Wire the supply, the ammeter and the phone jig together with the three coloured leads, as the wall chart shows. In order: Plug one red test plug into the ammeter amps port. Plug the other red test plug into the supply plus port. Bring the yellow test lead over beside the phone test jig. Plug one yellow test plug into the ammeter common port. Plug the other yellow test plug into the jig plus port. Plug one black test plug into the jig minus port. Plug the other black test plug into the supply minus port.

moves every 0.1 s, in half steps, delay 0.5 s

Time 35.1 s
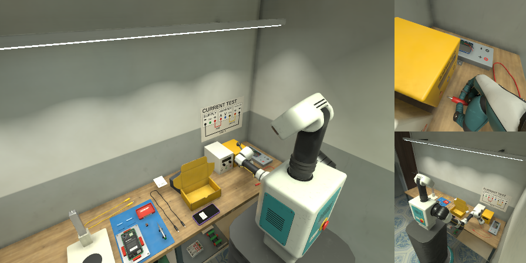C530 R571741537459589518582527550000t518535606i519556607m507545563r490543556l478542551e595687438

R489498510
R489496510
R492494509
R493494508
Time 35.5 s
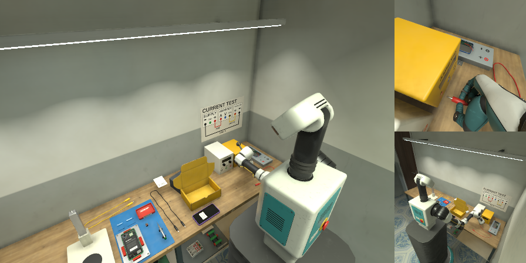C530 R570741538459589518582527550000t518535606i519556607m507545563r490543556l478542551e594686439

R492494509
R492494509t502508495i502492495
R491494506t502510495i502490494
R493494503t502512494i502488493
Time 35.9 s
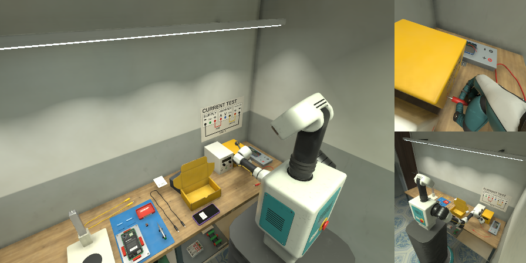C530 R569741541459589519582528550000t518535606i519556607m507545563r490543556l478542551e591684441

Rt503513493i503487492
Rt503515491i503485490
R495494501502500501500t502516491i502484489
R496494502t503518490i504482489
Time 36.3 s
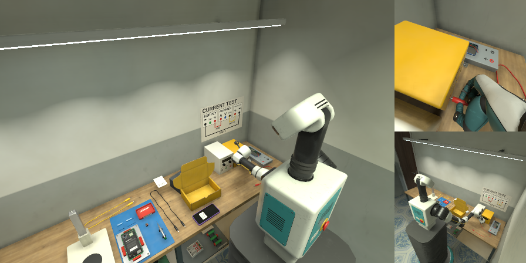C530 R568741542459589518582528550000t518535605i519556607m507545563r490543556l478542551e590683442

hold
hold
Rt502513493i503487492
Rt501504498i501496498
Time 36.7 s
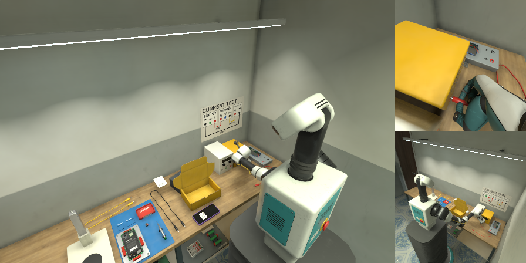C530 R568741542458589519582528550000t518535605i519556607m507545563r490543556l478542551e589683442

Rt500499500i500501500
Rt500496501i499503500
Rt500494500i499506499m500500501
Rt500493501i499507499m500499505r500499502l500499501
Rt500498500m500498507r500498506l501498505
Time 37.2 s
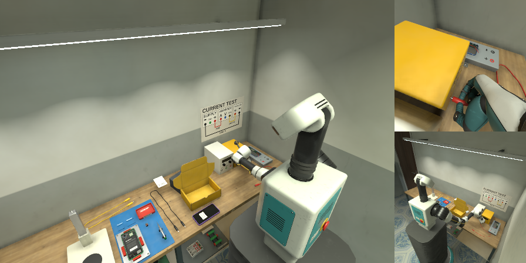C530 R568741542458589519582528550000t517535606i519556608m507545563r490543556l478542551e589683442

Rm500499507r500499504l500498504
R501496494m500500506r500497504l501499506
R507496485r500498504
R510498476i500499500l501500504
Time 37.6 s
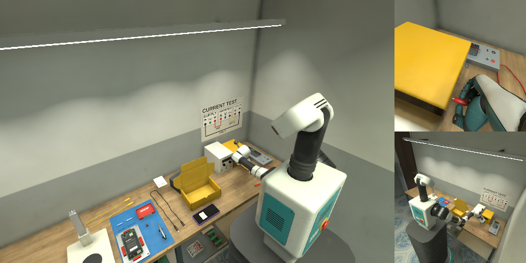C530 R567741543458589519582528550007t517530606i518561607m507545564r490543556l478542551e589683443

R513498471l500500502
R511496474m499500501r500501501
Rr500501501
R501496494r500501501
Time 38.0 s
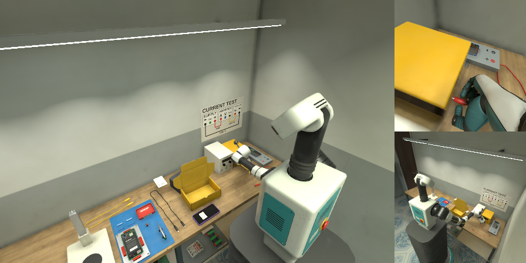C530 R567741542458589519582528550010t517529606i518565607m507543573r490539563l479539558e590683442

hold
Rr500500501
Rt500501500
Rt500505500i500496500
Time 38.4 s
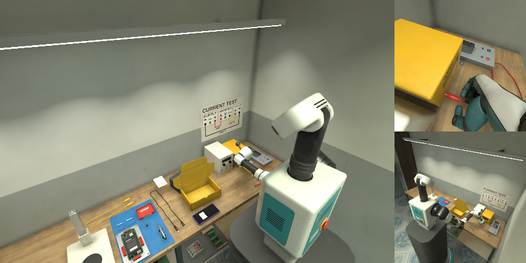C530 R570741538458589519582527550009t517529606i518564607m506543574r490540565l478539559e594687438

hold
Ri500495500
Rt500502500i500495500
Ri500495500
Rt500497500i500495500
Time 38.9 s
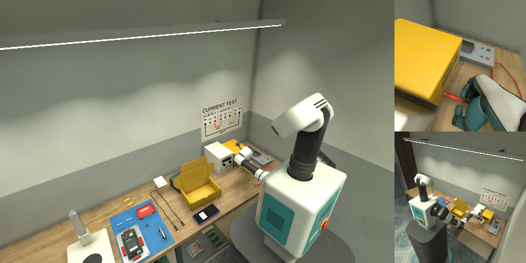C530 R570741538458589519582528550009t517530606i518564607m506543574r490540566l478539559e594687438

Ri500495500
Rt500501499i500498498
Rt501509496i501493495m500501498r500500498l501500498
Rt502516492i503487491m500500497r500500497
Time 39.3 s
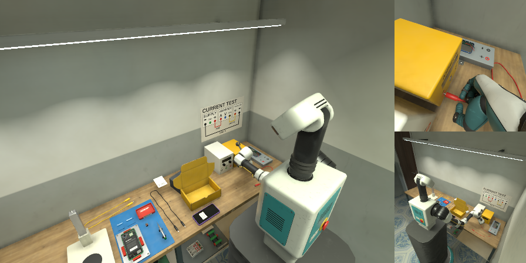C530 R570741538458589519582528550001t517535606i518559608m506543574r490540566l478539559e594687438

Rt502517491i503484490m500500497r500500497l501500497
Rt502516491i503485490m500500497r500500497
R498496499i503484490m500500497r500500497l500500498
R496496502t502516490i503483489m500500497r500500497l500500498
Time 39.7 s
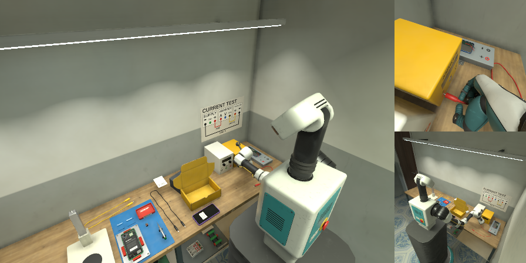C530 R570741538458589519582528550000t517534606i519555607m506543574r490540566l478539559e594687438

R494496506t502517490m500500497r500500497l500500498
R492494509i504483488m500500497r500500497l500501498
R490494513
R488492516t503518489i504483488m500500497r500501498l500501498
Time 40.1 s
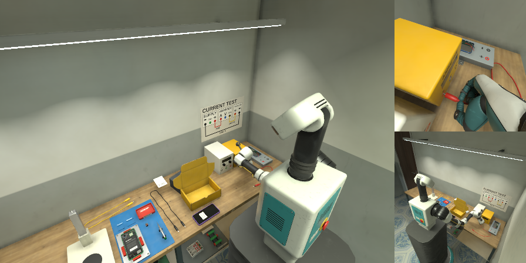C530 R570741538458589519582528550000t518539605i519554607m506543570r490540562l479540556e594687438

R484492518
R482490522
R483490520m500501499r499501499l500501499
hold
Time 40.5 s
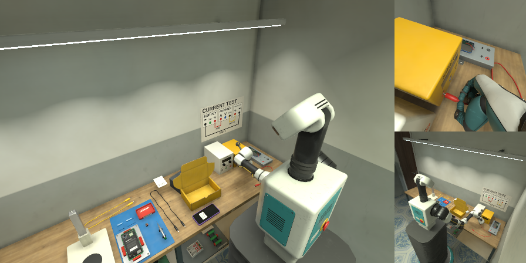C530 R570741538458589519582528550000t517539605i519553607m506543566r490540559l479540554e593686439

hold
Rm500501500r500502499
R487492511t504517490r500501500
R493492503t503510494i502490493m500500502r500500502l501499501
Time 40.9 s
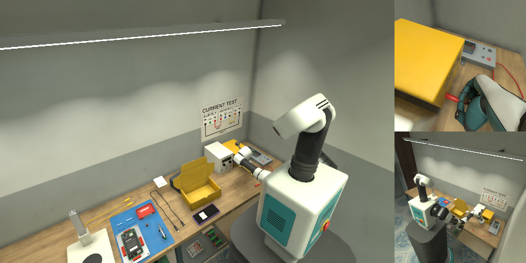C530 R569742539459589519582528550000t516539605i519553608m506543564r491541557l478541552e591685440

R499494495t502498499i500504498m500499507r500498506l501499503
R500496493t501491501i498512500m500500507r500497506l501498507
R500494496t501488502i498513500m500500506r500499507
R503486495i498510501
R510474495i499503501m500500502r500500502l500500502
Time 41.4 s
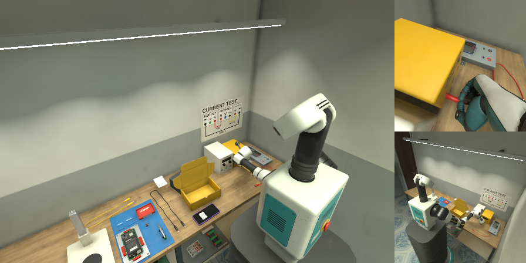C530 R569741540459589519582528550000t516539605i519553608m506545563r490542556l478542551e591685440

R517460492500498500500t500499500m500499503r500500501
R523452488501492498500i500499500
R527458479504482498500m500500502
R530472469507472497500
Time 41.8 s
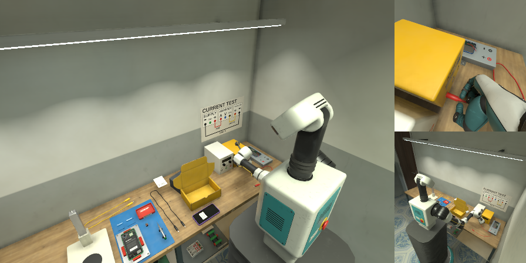C530 R569741539458589519582528551010t517530606i518565607m506544571r490540564l479540558e593686439

R534480460507466497500
R534482455509462496500
R533486454509460496500
R533490454509460496500
